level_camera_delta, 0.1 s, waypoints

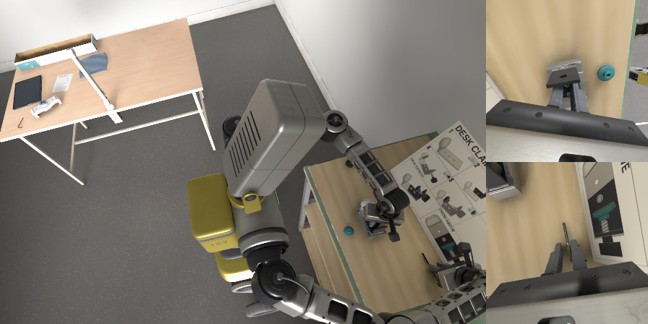R 502 1044 188, -10 91 41, 97 0 24, 17. L 347 1048 337, 0 100 0, -98 0 21, 14. Base. Camera 1106, -10 86 51, 99 11 0

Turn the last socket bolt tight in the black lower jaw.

R500500500500498500500 L500500500500439500500 B500500500
